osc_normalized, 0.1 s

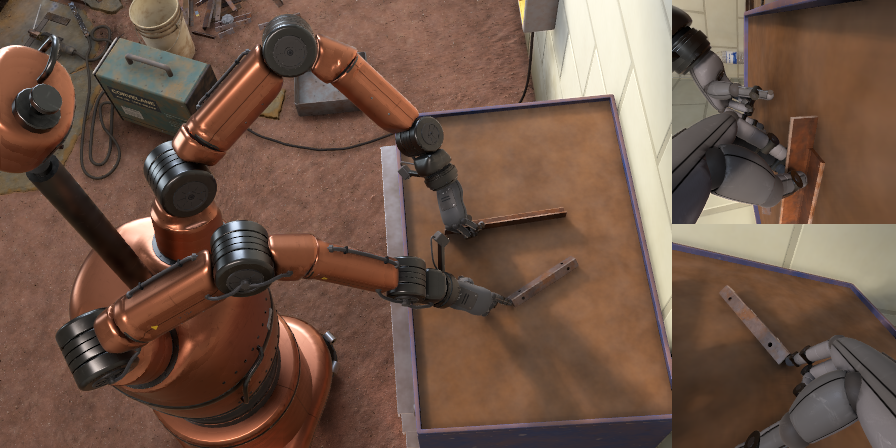R 611 191 12, 8 49 -87, 98 -20 -3, 60, tips 13 -11 103, 13 88 104, 5 36 62, -8 34 56. L 551 311 15, 55 12 -83, -30 95 -6, 0, tips 12 -32 104, 18 -43 105, 4 -43 104, -11 -38 101. Camera 736 -409 1518, -26 39 -88, 93 34 -13

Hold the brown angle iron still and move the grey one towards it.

[0.042, 0.051, -0.001, 0.000, 0.000, 0.000, -0.50, 0.000, 0.000, 0.000, 0.000, 0.000, 0.000, 0.000, 0.000, 0.000, 0.000, 0.000, 0.000, 0.000, 0.000, 0.000, 0.000, 0.000, 0.000, 1.00, 0.000, 0.000, 0.000, 0.000, 0.000, 0.000, 0.000, 0.000, 0.000, 0.000, 0.000, 0.000]
